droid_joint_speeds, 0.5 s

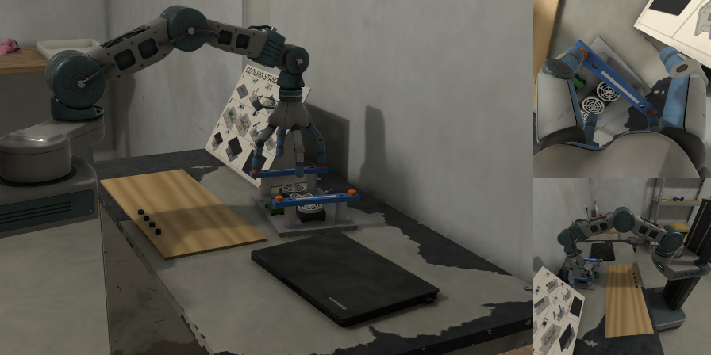R joints -40 47 61 54 0 65 11, 705 40 104, 0 0 -100, 95 -30 0, 157, tips 0 -88 157, 88 0 158, 0 88 157, -87 0 157. Torso joints 584. Base. Camera -290 -1392 641, 52 80 -32, 84 -54 1

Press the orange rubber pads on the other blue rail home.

[-0.01, 0.01, -0.04, 0.02, 0.00, 0.01, 0.00, 0.03, 0.000, 0.000, 0.000, 0.000, 0.000, 0.000, 0.000, 0.000, 0.000, 0.000, 0.000, 0.000, 0.000, 0.000, 0.000, 0.000]
